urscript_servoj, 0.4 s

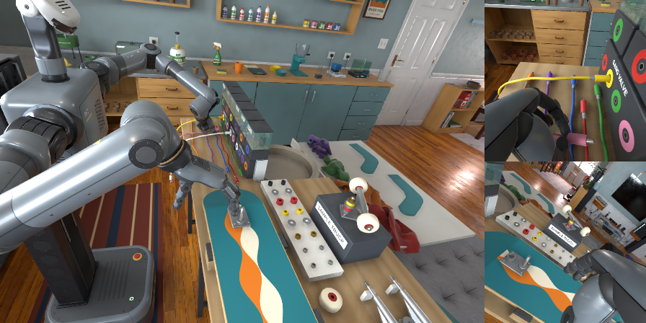R joints -20 84 49 107 -91 83 -173, 444 -421 1175, 0 0 -100, 100 0 0, 96, tips 17 -13 122, 29 106 123, 6 107 125, -18 107 121. L joints 81 74 -90 104 -117 88 0, 559 311 954, 57 2 -82, 41 -87 26, 0, tips 15 -38 107, 24 -53 109, 6 -45 63, -14 -43 56. Torso joints 665. Base. Camera 393 -826 1570, 24 79 -56, 97 -21 12
servoj([-0.3559, 1.4676, 0.8498, 1.8601, -1.5929, 1.4442, -3.0129]) # right
rq_move(0) # right
set_thumb([0.017, -0.013, 0.122]) # right
set_index([0.029, 0.106, 0.123]) # right
set_middle([0.006, 0.107, 0.125]) # right
set_ring([-0.018, 0.107, 0.121]) # right
servoj([1.4094, 1.2932, -1.5677, 1.8091, -2.0441, 1.5316, 0.0048]) # left
rq_move(255) # left
set_thumb([0.015, -0.038, 0.107]) # left
set_index([0.024, -0.053, 0.109]) # left
set_middle([0.006, -0.045, 0.063]) # left
set_ring([-0.014, -0.043, 0.056]) # left
set_torso([0.665])
set_base([0.000, 0.000, 0.0000])

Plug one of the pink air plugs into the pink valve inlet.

set_thumb([0.019, -0.048, 0.102]) # left
set_index([0.024, -0.042, 0.102]) # left
set_base([0.000, 0.000, -0.0001])
